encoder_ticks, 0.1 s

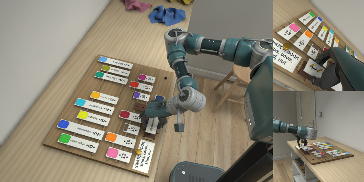R joints 74 26 -92 130 38 -107 104, 407 14 64, 0 -5 -100, 99 -10 0, 35, tips 15 21 124, 24 71 125, 7 71 125, -10 43 56, -22 42 51. Torso joints 700. Base. Camera 442 506 815, 6 -65 -75, -98 -17 7
2885,2338,1002,3533,2475,833,3226,35,15,21,124,24,71,125,7,71,125,-10,43,56,-22,42,51,700,0,0,2048

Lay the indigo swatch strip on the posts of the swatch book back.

2878,2340,994,3530,2464,839,3227,20,17,40,120,23,62,123,6,62,123,-11,43,56,-21,41,51,700,0,0,2048
